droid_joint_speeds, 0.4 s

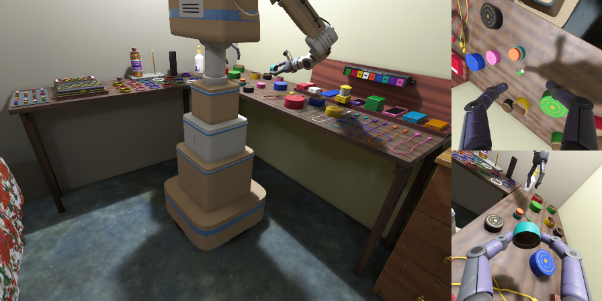R joints 40 30 -62 73 -43 26 84, 388 -35 873, 3 94 -33, 88 14 46, 43, tips 0 -30 146, 0 29 147. L joints 66 69 -86 116 -52 -10 67, 357 302 880, 23 -34 -91, -41 82 -41, 66, tips 0 42 146, 0 -41 146. Torso joints 548. Base. Camera -706 -985 1142, 54 68 -49, 79 -61 3

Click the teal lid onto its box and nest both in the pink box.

[-0.31, -0.17, 0.25, -0.16, 0.20, 0.14, 0.26, 0.78, 0.000, 0.000, 0.000, 0.000, 0.000, 0.000, -0.14, -0.26, -0.07, -0.30, 0.53, 0.39, -0.44, 0.47, 0.000, 0.000, 0.000, 0.000, 0.000, 0.000, 0.000, 0.000, 0.000, 0.000]
